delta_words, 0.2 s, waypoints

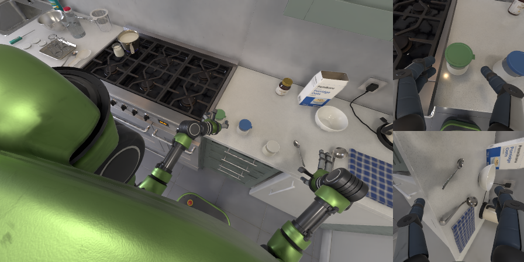R 508 707 195, 40 65 65, 34 -76 55, 126, tips 0 -75 146, 12 74 147, -12 74 147. L 107 739 460, 31 62 72, 92 0 -40, 86, tips 0 52 146, 12 -51 147, -12 -51 147. Camera 824, 0 88 47, 100 0 0

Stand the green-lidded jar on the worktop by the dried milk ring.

R right 0i500500500m500500500 L right 11 down 37 away 26 tipaway 0 close 9t500495500i500505500m500505500
